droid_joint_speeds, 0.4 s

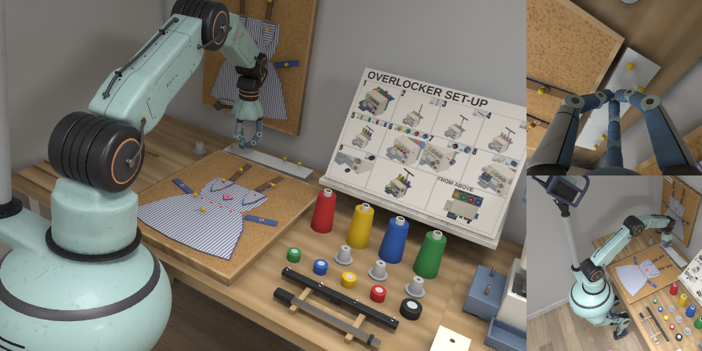R joints -8 50 65 -1 57 10, 612 85 36, 0 0 -100, 100 -3 0, 5, tips 0 -11 146, 8 4 146, -9 5 146. Torso joints 262. Base. Camera -525 -574 668, 78 40 -49, 50 -86 9

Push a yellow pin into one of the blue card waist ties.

[0.00, -0.03, 0.00, 0.00, 0.04, 0.00, 1.00, 0.000, 0.003, 0.000, -0.002, 0.000, 0.000, 0.003, -0.003, -0.001, 0.000, 0.000, 0.000, 0.000]
